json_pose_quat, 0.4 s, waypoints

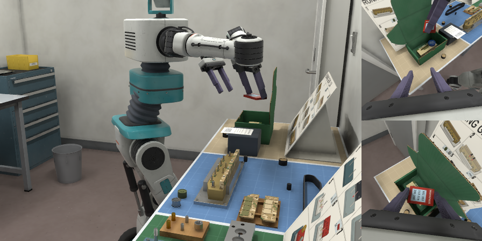R 398 -241 190, 43 4 -90, 9 -100 0, 84. L 379 -11 169, 21 -58 -79, -94 -35 0, 59. Base. Camera -460 -1521 483, 36 89 -26, 93 -38 0
{"right": {"position": [0.398, -0.241, 0.190], "rotation": [0.009, -0.975, -0.046, -0.219], "gripper": 0.084}, "left": {"position": [0.379, -0.011, 0.169], "rotation": [0.187, 0.776, -0.541, 0.267], "gripper": 0.059}, "base": [0.000, 0.000, 0.000]}

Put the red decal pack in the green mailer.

{"right": {"position": [0.440, -0.203, 0.123], "rotation": [-0.002, -0.975, 0.005, -0.224], "gripper": 0.078}, "left": {"rotation": [0.188, 0.775, -0.541, 0.267]}}
